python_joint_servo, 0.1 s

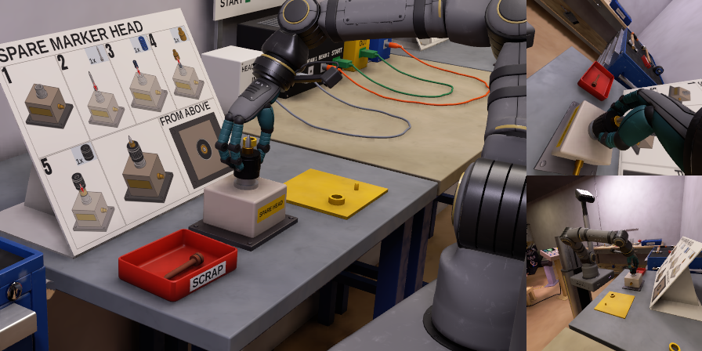R joints -106 -47 -97 98 -12 65 -74, 457 -8 107, 0 0 -100, 19 98 0, 30, tips 12 17 104, 21 59 105, 5 60 105. Torso joints 515. Base. Camera -309 904 536, 59 -73 -36, -77 -64 5
arm.servo_j([-1.848, -0.825, -1.700, 1.706, -0.210, 1.139, -1.289])
arm.gripper.move(0.030)
arm.move_thumb(0.012, 0.017, 0.104)
arm.move_index(0.021, 0.059, 0.105)
arm.move_middle(0.005, 0.060, 0.105)
torso.move(0.515)
base.move(0.000, 0.000, 0.000)

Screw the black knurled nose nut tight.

arm.servo_j([-1.594, -0.584, -1.603, 1.965, -0.084, 0.750, -0.929])
arm.gripper.move(0.015)
arm.move_thumb(0.017, 0.054, 0.088)
arm.move_index(0.017, 0.038, 0.098)
arm.move_middle(0.004, 0.040, 0.096)
